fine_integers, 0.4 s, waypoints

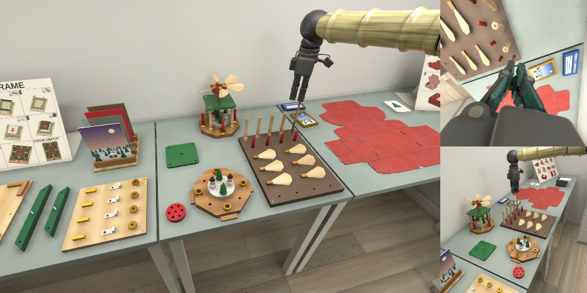R 904 -148 191, 0 0 -100, 97 -25 0, 7. Camera 134 14 574, 74 13 -66, 17 -99 0
90449,-14757,19117,24849,19208,-77,659

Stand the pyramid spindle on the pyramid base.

84108,-10173,25080,24830,19206,-72,426
